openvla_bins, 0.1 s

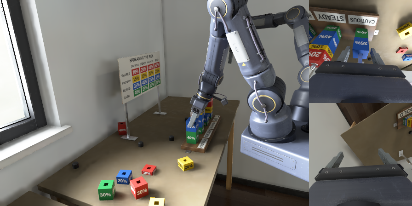R 537 -283 1414, -5 91 41, -76 24 -61, 110. L 179 83 971, -27 86 43, -44 29 -85, 63. Base. Camera 493, -6 -96 -29

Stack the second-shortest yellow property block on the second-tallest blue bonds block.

128 128 128 128 128 128 255 123 118 127 128 126 127 146 128 128 128
